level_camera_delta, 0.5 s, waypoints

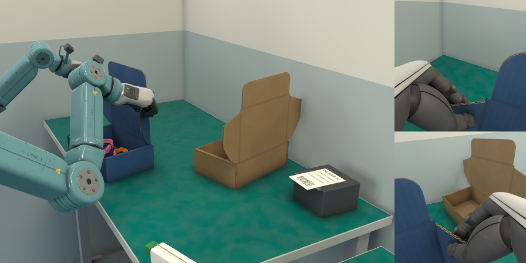R -144 385 1194, 7 70 71, 100 -1 -9, 0, tips 15 38 124, 20 53 126, 4 52 125. L -295 384 1406, 69 71 -17, -25 1 -97, 0, tips 14 -36 124, 21 -48 125, 4 -53 126. Base. Camera 1374, 0 35 94, 100 0 0

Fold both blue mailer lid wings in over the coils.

R468507501505531496500t501508497i500492497m500497499 L491508469502469494501t503491497i499506498m501507497 B500500500
